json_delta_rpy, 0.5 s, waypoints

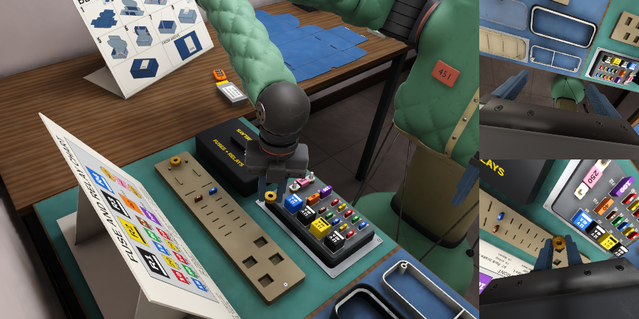R 699 -56 93, 1 0 -100, -75 66 -1, 23. L 614 282 280, 0 0 -100, 0 -100 0, 110. Camera 1098 323 686, -47 -57 -68, -79 61 3

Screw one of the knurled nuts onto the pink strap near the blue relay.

{"right": {"position": {"x": -84.5, "y": -14.1, "z": -3.7}, "rotation": {"roll": 0.1, "pitch": 1.0, "yaw": 12.6}, "grip": 0.14}, "left": {"position": {"x": 1.2, "y": 0.5, "z": -0.9}, "rotation": {"roll": 0.0, "pitch": 0.1, "yaw": 0.0}}}
